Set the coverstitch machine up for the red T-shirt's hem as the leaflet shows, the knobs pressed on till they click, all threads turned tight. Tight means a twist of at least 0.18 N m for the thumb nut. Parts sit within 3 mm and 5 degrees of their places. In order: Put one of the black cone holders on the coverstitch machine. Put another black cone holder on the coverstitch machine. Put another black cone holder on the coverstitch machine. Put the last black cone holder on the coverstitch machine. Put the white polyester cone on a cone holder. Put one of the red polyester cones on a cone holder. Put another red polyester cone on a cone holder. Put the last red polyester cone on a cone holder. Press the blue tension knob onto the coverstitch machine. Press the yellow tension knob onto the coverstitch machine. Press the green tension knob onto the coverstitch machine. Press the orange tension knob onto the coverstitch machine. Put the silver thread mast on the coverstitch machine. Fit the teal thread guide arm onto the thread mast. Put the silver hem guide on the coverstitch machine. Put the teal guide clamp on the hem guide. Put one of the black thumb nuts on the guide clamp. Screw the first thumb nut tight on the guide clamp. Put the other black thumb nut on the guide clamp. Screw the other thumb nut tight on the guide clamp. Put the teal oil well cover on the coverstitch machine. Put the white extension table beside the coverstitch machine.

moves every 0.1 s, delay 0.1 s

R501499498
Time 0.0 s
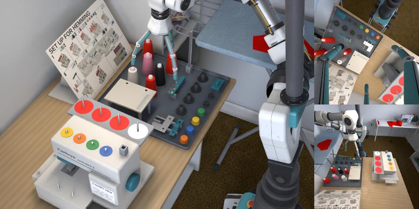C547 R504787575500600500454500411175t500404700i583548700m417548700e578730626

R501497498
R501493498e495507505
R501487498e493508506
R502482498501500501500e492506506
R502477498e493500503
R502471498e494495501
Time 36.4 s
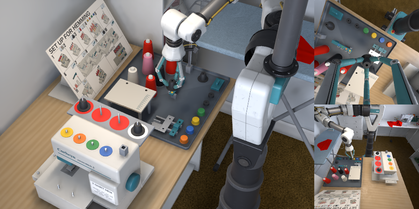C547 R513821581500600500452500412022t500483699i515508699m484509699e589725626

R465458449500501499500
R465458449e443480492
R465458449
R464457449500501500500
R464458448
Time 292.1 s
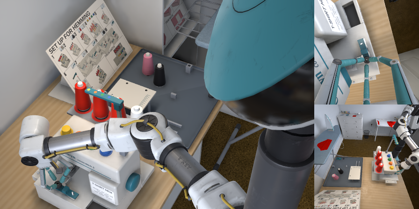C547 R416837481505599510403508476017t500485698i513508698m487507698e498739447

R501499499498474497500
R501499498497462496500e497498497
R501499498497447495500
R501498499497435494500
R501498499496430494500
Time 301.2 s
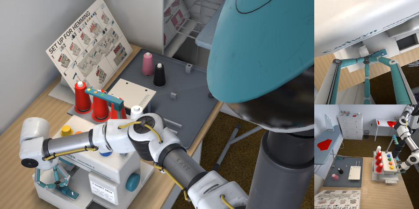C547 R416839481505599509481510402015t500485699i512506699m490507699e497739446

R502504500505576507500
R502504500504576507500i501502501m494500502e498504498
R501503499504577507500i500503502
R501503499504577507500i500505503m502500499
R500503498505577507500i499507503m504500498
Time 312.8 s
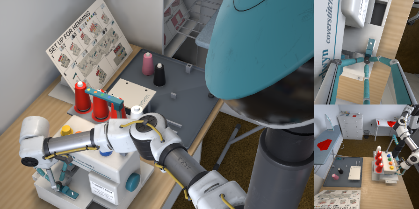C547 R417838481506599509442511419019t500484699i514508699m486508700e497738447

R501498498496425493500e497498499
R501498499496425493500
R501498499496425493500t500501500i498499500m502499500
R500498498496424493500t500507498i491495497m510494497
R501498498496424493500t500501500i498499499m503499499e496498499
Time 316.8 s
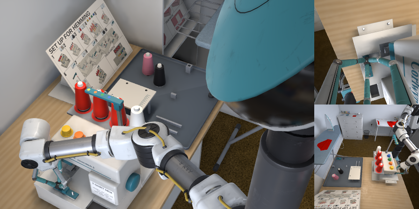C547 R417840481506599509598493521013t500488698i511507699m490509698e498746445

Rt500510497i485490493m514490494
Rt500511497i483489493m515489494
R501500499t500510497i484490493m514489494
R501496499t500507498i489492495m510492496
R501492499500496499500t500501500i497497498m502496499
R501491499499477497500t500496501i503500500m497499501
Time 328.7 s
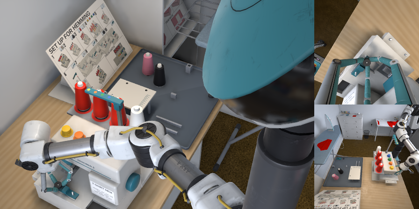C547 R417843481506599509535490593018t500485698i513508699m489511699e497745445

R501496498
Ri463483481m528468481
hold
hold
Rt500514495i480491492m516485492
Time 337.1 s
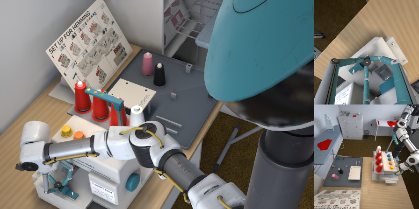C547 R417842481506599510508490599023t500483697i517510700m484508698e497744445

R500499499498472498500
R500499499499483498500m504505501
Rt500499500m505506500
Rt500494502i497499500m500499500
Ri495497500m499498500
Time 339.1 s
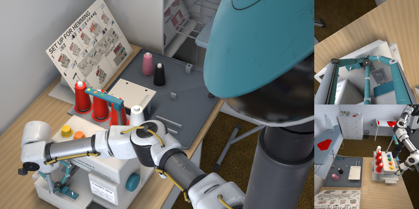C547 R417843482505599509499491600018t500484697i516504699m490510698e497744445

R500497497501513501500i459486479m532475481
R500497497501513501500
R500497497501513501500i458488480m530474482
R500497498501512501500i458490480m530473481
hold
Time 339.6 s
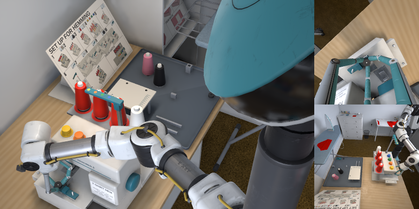C547 R417843482505599510515490598018t500484696i515504699m490511698e497745445

R501497498500505500500i458491481m530472481
hold
Ri457492481m530471481
hold
Ri457493481m530471481
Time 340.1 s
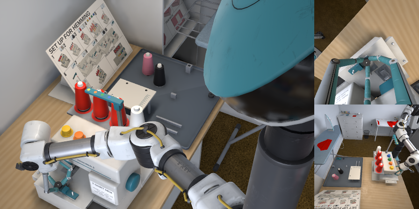C547 R417843482506599509519490598018t500484696i515504699m489510699e497745445

hold
Ri457494481m530470481
hold
hold
Rt500511497i479494492m518486492
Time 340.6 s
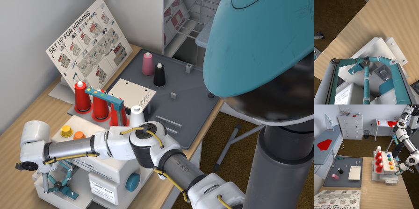C547 R416843482506599509518490598018t500484696i512509699m485507699e497745445

Rt500499500i503496500m504503500
Ri504497500m503503500
hold
hold
hold
R501498499500492499500m501501499
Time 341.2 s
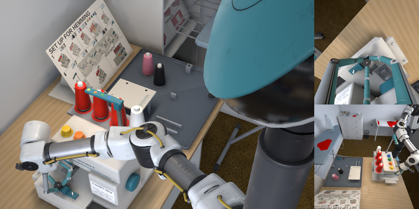C547 R417843481506599509519490598022t500483697i517507699m487510699e497745445

R501498499499483499500i499498500
R501498498499470497500m502502499e496497499
R501498499498463497500i498498499
R501498499499469497500
Rm504505500
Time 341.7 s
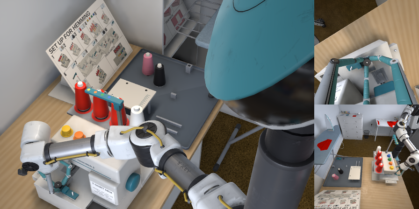C547 R417842481506599510484491598023t500482697i517507699m486511699e497744445

Ri497497499
Rt500493503i499501500m500497501
Ri499502501m501494501
Rt500496502i498501500m499495500
Rt500511497i484492494m513489494
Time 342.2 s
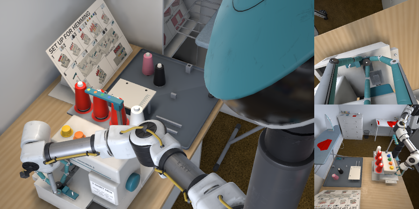C547 R417842482506599510477492597026t500476700i516509700m487511700e497744445

Rt500523492i471484487m526482486
Rt500527489i463479481m535477480
hold
R501498497500504500500t500523491i465480482m533477481
R501498497500508501500
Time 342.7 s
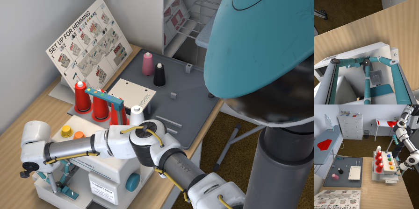C547 R417843482506599510479492597018t500484697i513507698m490510699e497744445

R501498497500512501500
R501498497501513501500
R500498497501513501500
R500498497501513501500i464482482m530475482
R500498497501514501500
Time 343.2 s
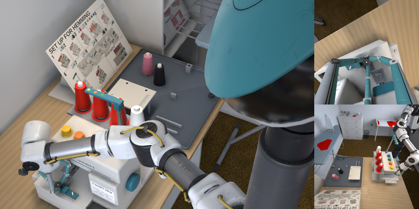C547 R417843482506599510494491599018t500483697i515506699m492511698e497745445

R500498497501514501500
R499498497501514501500i462485481m527473482
R499498497501514502500
R499498497501514502500i460487482m525472483
R499498497501514502500e496498499
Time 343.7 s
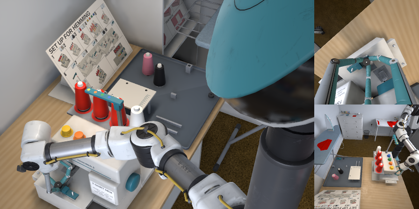C547 R417843482506599510512490599018t500483697i516504699m493512698e498745445

R499498497501514501500i460488481m524470482
R499497497501515501500
R499497497501515501500i459489481m524469482
R499497497501514502500
R499497497500510501500m523468483
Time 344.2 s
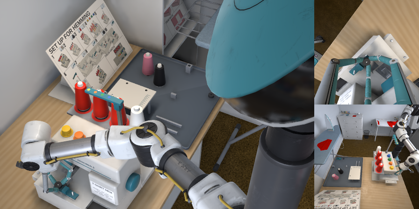C547 R417843482506599510530489595018t500483697i516505699m493511698e497745445

R499497497500506501500
Rt501523491i459488480m524468482
hold
hold
Rt500512496i479493492m514486493
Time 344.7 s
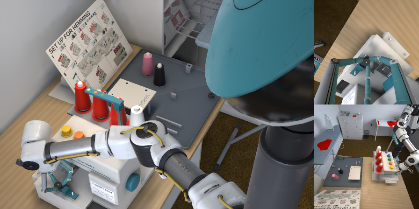C547 R417843482506599509535489593018t500483697i514506699m491510698e497745445

Rt500500501i500499500m501500500
Rt500499500i501500500m499500500
Rt500499500
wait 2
R500493498t500499500i500500499m499498500
R501487498
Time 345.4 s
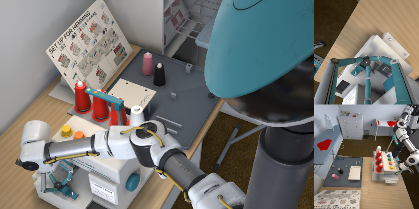C547 R417843481506599509535489593022t500481697i516507699m490513699e497745445

R501483498m499498499
R501484498t500501499
R501489498t500502500i501501501m500499499
R501494499t500497502i502504501m493499501
R501497499500498499500t500497503
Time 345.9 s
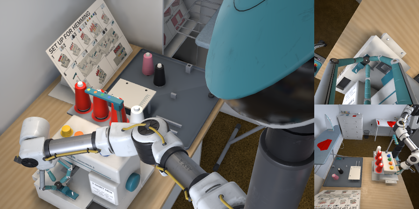C547 R416838481506599509535489593024t500481698i517509699m487511698e498743446

R501498499500493499500i501502501
R501498499499480498500t500501500i496498499m503498499
R501498499498467497500t500501500i500499500m499500500
R501498499498457496500i501500500
R501499498498456496500i502501501m498501501e497498499
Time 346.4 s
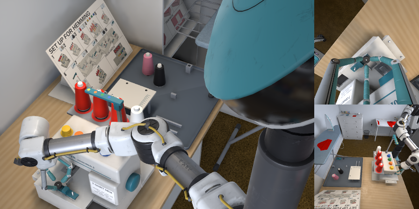C547 R417838481506599509513490599026t500479699i517509699m483509699e498742446

R501503498499467497500
R501507498499481498500
R501510499
R501511499
hold
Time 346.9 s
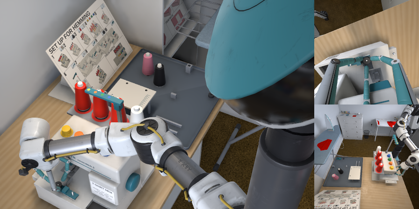C547 R417840481506599509477492597029t500479700i518510700m482510700e497743445

R501503498
hold
Rt500503500i497498500m503499500
Rt500505500i495497500m505498500
Rt500505500i495497500m505498500
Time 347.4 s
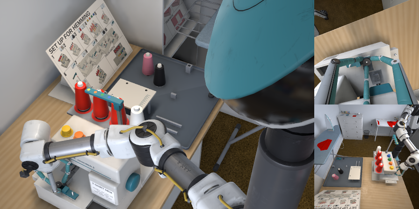C547 R417842481506599509477492597025t500481700i517509700m484510700e497744445

Rt500500499i499500500m504497500
Rt500507498i491495497m508495497
Rt500518493i477486489m522487490
Rt500523492i471484487m526485487
Rt500521492i473485487
Ri473485488m526485488
R501498499500504501500
R501498499501508501500t500523492i470483486m530483485
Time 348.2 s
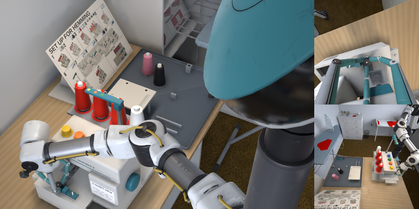C547 R417842481506599509478492597019t500485698i514508699m486508699e497744445

R501498499501512501500t500524491i468482485m533481484
R501498499501513501500t500525490i467482484m533481483
R501498499501513501500i466483483m533480482
R501498498501513502500t500526490i464484483m533479482
R500498498501513502500t500528489i461483481m534476481
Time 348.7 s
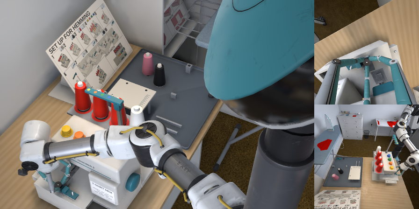C547 R417842481506599509493491599018t500485698i515505699m488509699e497744445

R500498499501513502500i460484481
R500497499501513501500t500527489i459485480m533474480
R500497499501514501500i459487480
R500498499501514501500
R501498499501514501500i458489481m532471480e496499498
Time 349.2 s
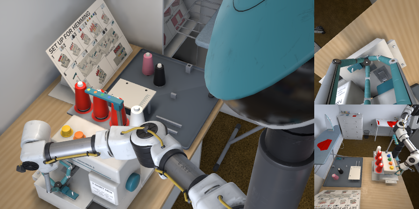C547 R417842481506599509513490599018t500486698i515503699m489511699e497745445

R501497499501513501500
R501497499501513501500i457492481m530469480
R501497499501514501500i456493481m529467480
R501497499501514502500
R501497499501510501500i455495481m529466480
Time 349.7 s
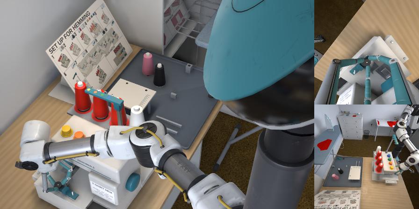C547 R417842481506599509531490595018t500486698i516503699m490512699e497745445

hold
Ri455496481m528465480
hold
Rt501526490i455497481m528464479
hold
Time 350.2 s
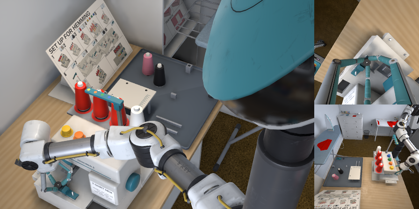C547 R417842481506599509535489593018t500486698i515503699m489511699e497745445

Rt501526490i454498481m528463479
hold
Rt501526490i454499481m528463479
hold
hold
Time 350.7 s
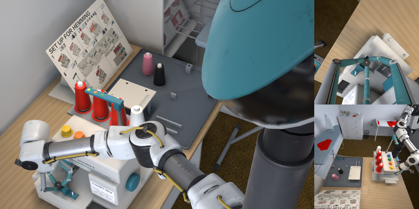C547 R416842481506599509535489593018t500485698i514506699m487509699e497745445

R502498498t500513496i478494492m518484492
Rt500499500i500499500m501500500
Ri501500500m499500500
Rt500499500i500502500m498500500
Rt500499500i500502500m498500500
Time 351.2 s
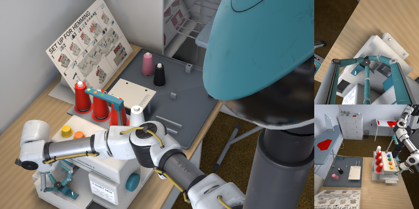C547 R417842481506599509535489593023t500482698i517506700m485511699e497745445

hold
Ri499502499m498500500
hold
hold
Rm498501500
Rm497501500
hold
hold
Rt500501500
hold
Ri498500500m499501501
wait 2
R501497499500497500500i499499499
R501495499500495500500
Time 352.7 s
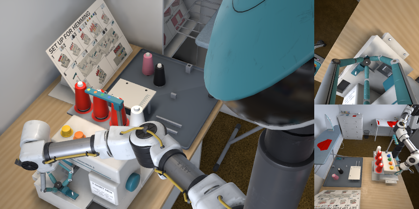C547 R417842481506599509534489593025t500483698i517508699m483510699e497745445

R501487499500495500500m499502500
R502476498500496500500
R507462494500495500500t500500499m500501500
R515452488499493500500t500499500i501501501m500499500e525477519
R526447481499489499500t500498501i502502501e538474523
